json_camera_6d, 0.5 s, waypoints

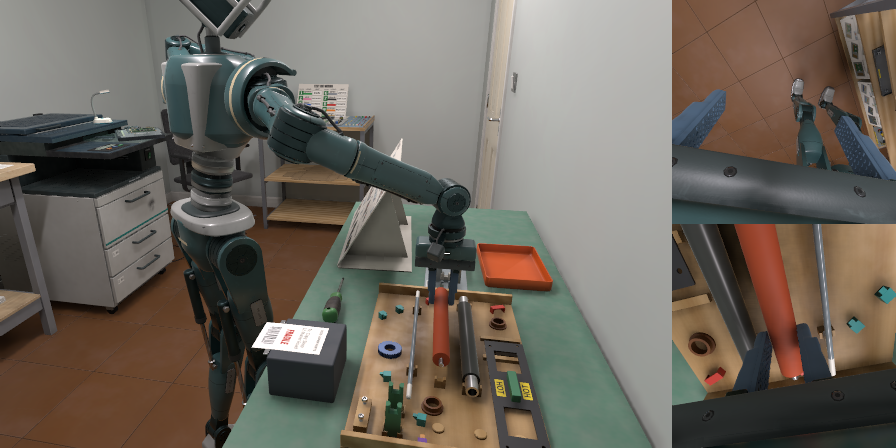R 211 146 927, 1 94 35, -98 -6 19, 27. L -249 -359 1708, 1 94 35, 62 27 -73, 110. Base. Camera 532, -1 -94 -35
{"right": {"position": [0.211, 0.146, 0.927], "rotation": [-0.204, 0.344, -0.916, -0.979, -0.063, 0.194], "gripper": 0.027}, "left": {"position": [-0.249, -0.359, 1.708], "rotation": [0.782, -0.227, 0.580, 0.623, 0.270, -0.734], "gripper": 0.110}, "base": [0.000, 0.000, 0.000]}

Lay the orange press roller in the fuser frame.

{"right": {"position": [0.258, 0.028, 1.085], "rotation": [-0.203, 0.340, -0.918, -0.979, -0.064, 0.193], "gripper": 0.000}, "left": {"position": [-0.249, -0.359, 1.708], "rotation": [0.782, -0.227, 0.580, 0.623, 0.270, -0.734], "gripper": 0.110}, "base": [0.000, 0.000, 0.000]}
